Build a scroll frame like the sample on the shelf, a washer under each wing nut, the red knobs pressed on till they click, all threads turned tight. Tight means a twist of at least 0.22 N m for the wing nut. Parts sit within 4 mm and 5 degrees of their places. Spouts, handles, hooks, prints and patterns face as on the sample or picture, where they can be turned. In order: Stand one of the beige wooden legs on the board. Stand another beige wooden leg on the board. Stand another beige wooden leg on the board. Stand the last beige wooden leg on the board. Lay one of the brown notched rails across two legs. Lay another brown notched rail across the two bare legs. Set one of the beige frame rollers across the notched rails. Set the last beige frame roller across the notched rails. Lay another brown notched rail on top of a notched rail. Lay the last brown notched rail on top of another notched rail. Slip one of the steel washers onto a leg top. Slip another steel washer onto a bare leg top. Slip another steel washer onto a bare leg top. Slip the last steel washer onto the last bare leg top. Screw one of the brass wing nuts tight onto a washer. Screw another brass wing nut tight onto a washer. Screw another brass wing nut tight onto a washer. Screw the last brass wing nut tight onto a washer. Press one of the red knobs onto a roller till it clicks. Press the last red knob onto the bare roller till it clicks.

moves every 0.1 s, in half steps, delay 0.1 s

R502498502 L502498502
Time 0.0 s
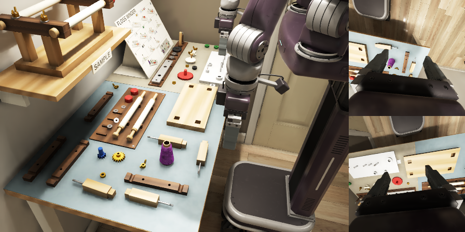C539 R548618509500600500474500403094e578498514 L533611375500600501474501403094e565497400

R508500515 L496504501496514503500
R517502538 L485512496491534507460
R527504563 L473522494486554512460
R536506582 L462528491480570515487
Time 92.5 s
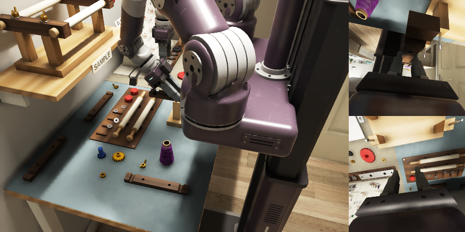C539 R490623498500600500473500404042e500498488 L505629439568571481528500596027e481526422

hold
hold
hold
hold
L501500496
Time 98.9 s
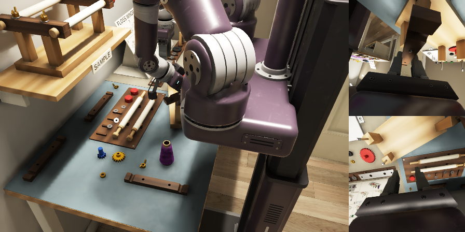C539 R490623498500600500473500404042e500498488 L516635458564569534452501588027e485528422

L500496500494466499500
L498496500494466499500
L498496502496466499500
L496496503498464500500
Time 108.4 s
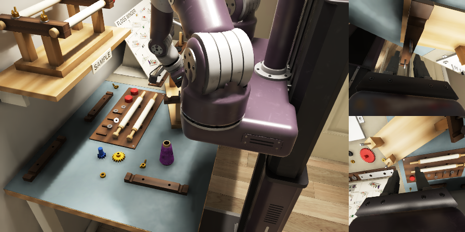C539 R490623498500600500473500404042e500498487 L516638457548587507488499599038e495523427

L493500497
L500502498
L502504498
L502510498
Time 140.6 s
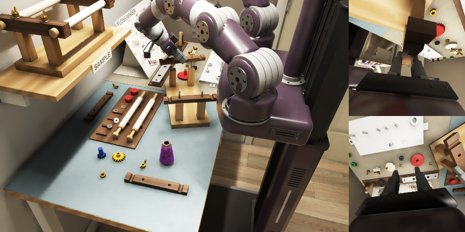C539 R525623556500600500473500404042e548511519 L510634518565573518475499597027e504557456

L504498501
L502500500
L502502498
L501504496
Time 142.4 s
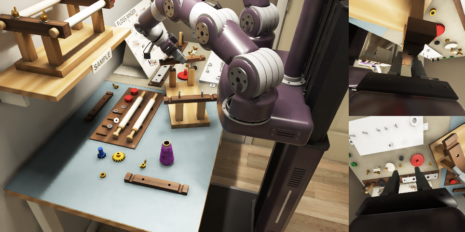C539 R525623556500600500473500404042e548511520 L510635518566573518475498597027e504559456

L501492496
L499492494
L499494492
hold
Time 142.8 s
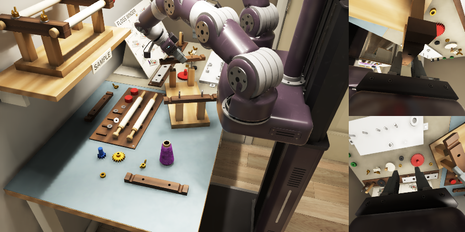C539 R525623556500600500473500404042e548511519 L510634518565573518475498597027e504557456

L501500496
L502502498
L502502500
L502504500
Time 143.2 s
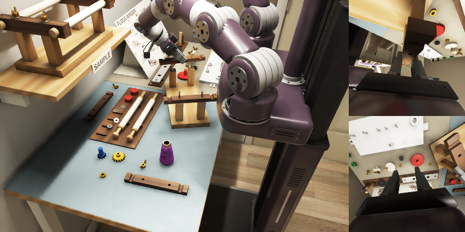C539 R525623556500600500473500404042e548511519 L510634517566573518475498597027e504557456

L502506500
L502508498
L502510498
L502510498
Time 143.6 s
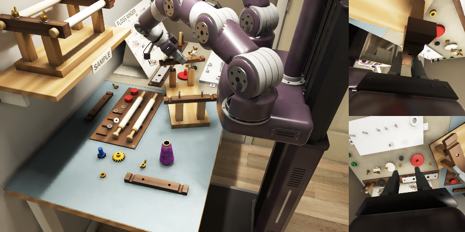C539 R525623556500600500473500404042e548511519 L510636518566573518475498597027e504558456

L502506498
L502502498
hold
hold
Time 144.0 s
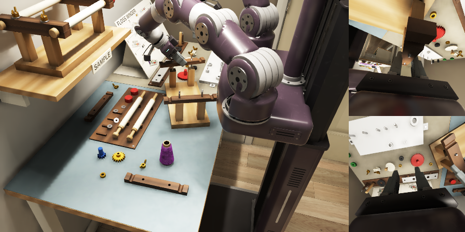C539 R525623556500600500473500404042e548511519 L510638518566573518475499597027e504560456

hold
L502508498500508500500
L502518498500516500500
L502522498500520500500
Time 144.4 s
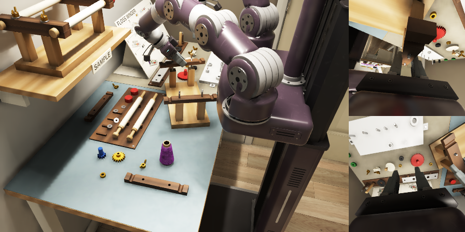C539 R525623556500600500473500404042e548511519 L510639518566573515479499598027e504561457

L499520496500518500500
L501514496
L502508498
L502504498
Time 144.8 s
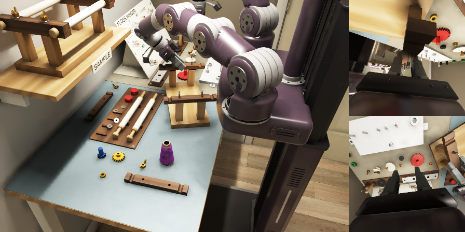C539 R525623556500600500473500404042e548511519 L510643518567573509488499599027e503570459

L502504498500500500511
hold
hold
hold
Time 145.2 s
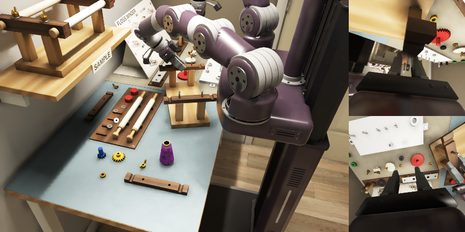C539 R525623556500600500473500404042e548511519 L510644518568573509488499599027e503572459

hold
hold
L499494496
L493478495
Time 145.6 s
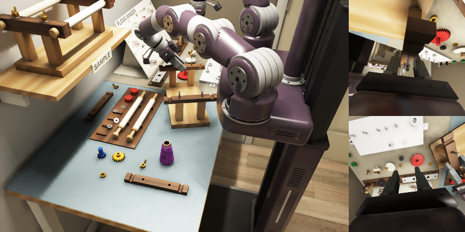C539 R525623556500600500473500404042e548511519 L510644518568573509488499599038e503572459

L487460496
L483450494
L483450494
L489466495
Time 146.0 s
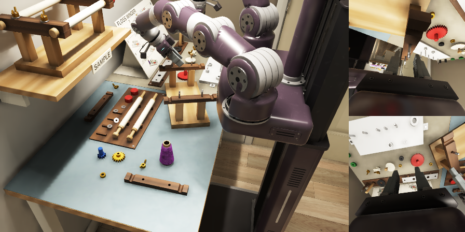C539 R525623556500600500473500404042e548511519 L507636517567573509488499599038e502568458

hold
hold
hold
L531492502507502491500
L561484505511502480500
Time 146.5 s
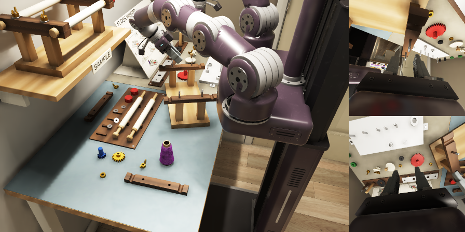C539 R525623556500600500473500404042e548511519 L506633517568573509488499599038e502567458

L579476505518496469500
L579472499523486460500
L559470490523472460500
R499498494500498500500 L534474481519462465500
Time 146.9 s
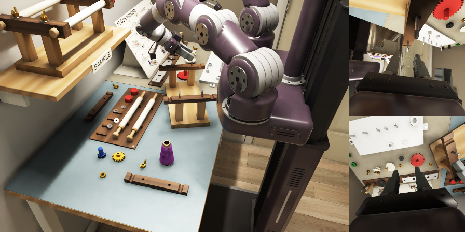C539 R525623556500600500473500404042e548511519 L522629518582553522481489598038e504557456

R489500479500490502500 L510478472514452472500
R478504461499482504503 L491482467511446476500
R463506441497472505500 L478484461506444485500
R452506430497466507500 L469488456503444493500
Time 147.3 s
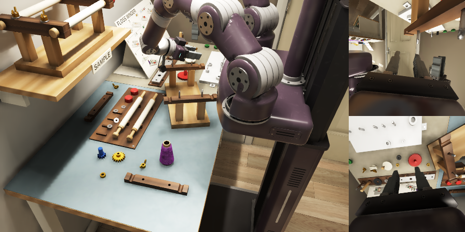C539 R523624552499600500480500402042e547510518 L523625514578536551451487586038e502550449

R447506423497464507500 L463490453498444502500
R444508421497462507500 L456492450495444507500
R444510417495462507500 L452494444492446513500
R442514417495462509500 L447494441488448518500
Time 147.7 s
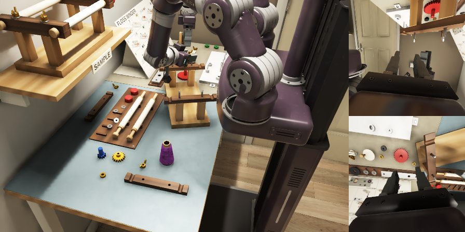C539 R512626537496600497506498400045e541510512 L514623504551536578420487558038e502539438

R442516417495462509500 L446494435485452522500
R441518415495462509500 L444494431483454525500
R443520413495462507500 L441492426480456527500
R445524415495462507500 L440492422478456529500e538450454
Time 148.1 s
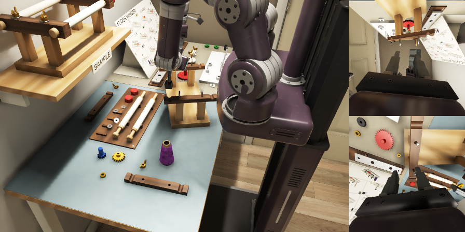C539 R499630520493599493533496406045e533512506 L503622490515549586407478528038e507527427

R449528414495460509500 L437492416474456528500e538452458
R449530414495462509500 L437494412471458526500
R451530414495462509500 L438494406471458520500
R451532414495462507500 L439496400470458516500
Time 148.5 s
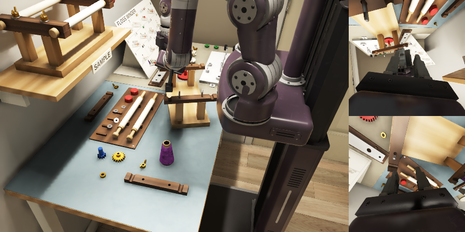C539 R488636503491599488558496418045e523517499 L490621473478563575407463504038e515518418

R453534414495462507500 L445498399469458509500
R455536413495462509500 L449504396470456502500
R460540415495462509500 L455508395475454495500
R462542417495462509500 L458512393478452489500
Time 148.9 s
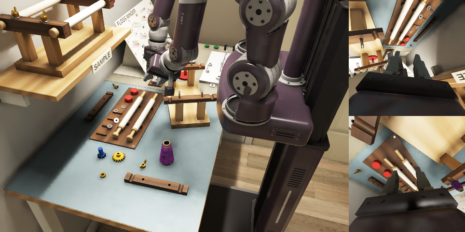C539 R478643485491598483578497437045e513524491 L478622451455574550411456486038e521512410

R467542422495464507500 L465516394481450482500
R469542428495466507500 L471522393487448478500
R480540442495470507500 L479526394490446469500
R486534460497476505500 L486526401493448465500
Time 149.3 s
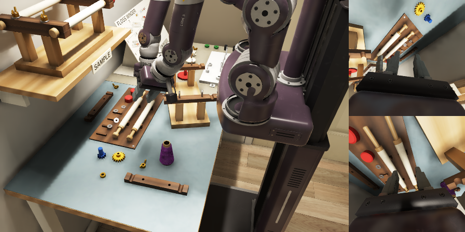C539 R471653469492597479592499460045e505534482 L471626428453585523416464460038e520511404

R493518479 L493518426496460470500
R499506494498496502500 L495510450497474482500
L497506462496480486500
Re502500502 L497506464496482488500e465496493
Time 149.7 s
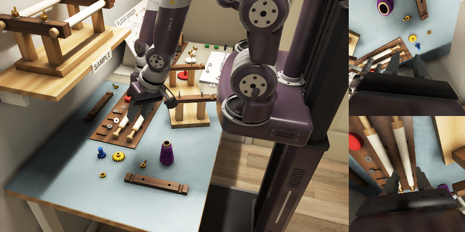C539 R469658463492597476596501471045e503539479 L470630412468594508424480438038e515512400

L497506464498482486500
L499508464498482486500
L504508471500484488500
L508506473499484490500
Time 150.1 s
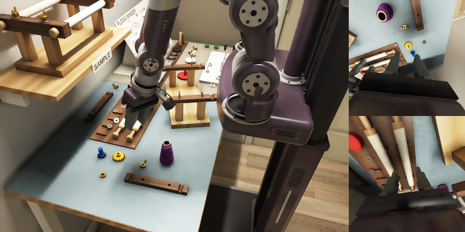C539 R469658463492597476596501471045e503539479 L469632405477597504431486429038e509511398

L508504469499484490500
L508502469497484490500
L506502469499484490500
L506502471499484490500
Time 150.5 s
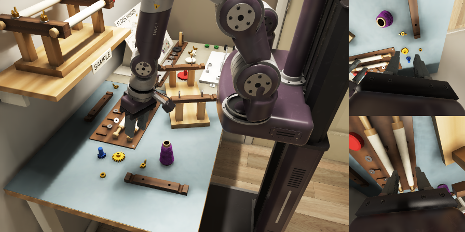C539 R469657463492597476596501471045e503539479 L470633399484599502439491421038e505511396

L506500473499484490500
L509496466500482488500
L518480443502468484500
L528464425501458482500
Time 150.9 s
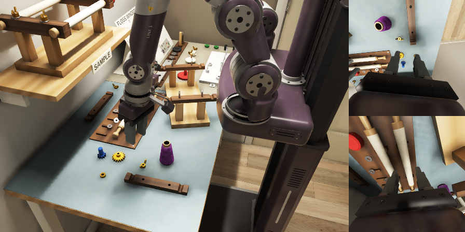C539 R469658463492597476596501471045e503539479 L471633393492600500448496415038e504511392

L533454433500462488500
L529454451499472496500
L519472477498484498500
L509488493
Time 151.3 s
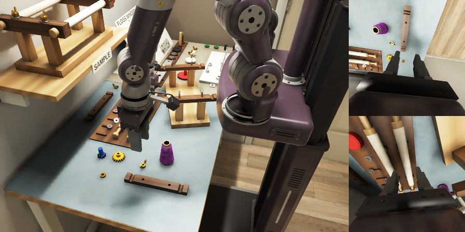C539 R469657463492597476596501471045e503539479 L476625379500600501472501404038e512507385

hold
hold
hold
L502498502
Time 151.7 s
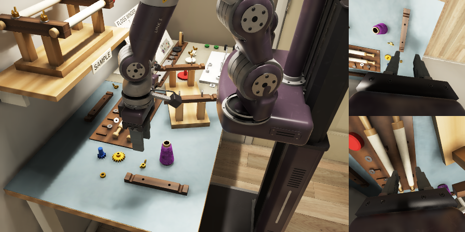C539 R469658463492597476596501471045e503539479 L477624378501600500474500403038e513506385

L503498504
R503498504 L503498504
hold
hold
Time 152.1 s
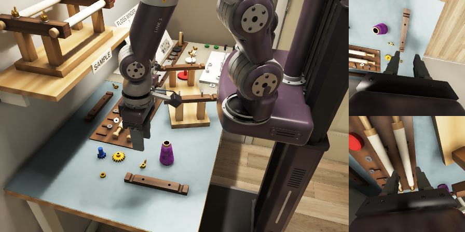C539 R469657464492597476596501471045e503539479 L477624379501600500474500403038e513506385

R504502499 L502498502
R504520499
R504540497
R501546496
